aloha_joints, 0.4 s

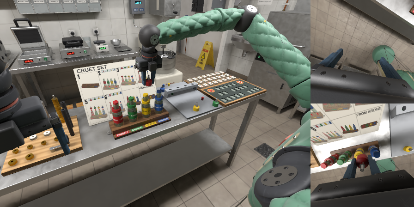R joints 123 11 -102 94 -66 83 -89, 699 168 1077, 12 -3 -99, -21 -98 0, 34. L joints 36 121 -19 115 121 -97 12, 440 647 1144, 0 0 -100, 0 -100 0, 110. Torso joints 494. Base. Camera 142 589 1402, 65 -54 -54, -64 -77 0
[0.627, 2.105, -0.335, 2.004, 2.107, -1.690, 0.213, 1.00, 2.142, 0.195, -1.787, 1.644, -1.150, 1.449, -1.557, 0.31, 0.494, 0.000, 0.000, 0.000]

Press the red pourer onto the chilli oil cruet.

[0.627, 2.105, -0.335, 2.006, 2.108, -1.689, 0.215, 1.00, 2.136, 0.010, -1.778, 1.455, -1.159, 1.456, -1.553, 0.22, 0.494, 0.000, 0.000, 0.000]
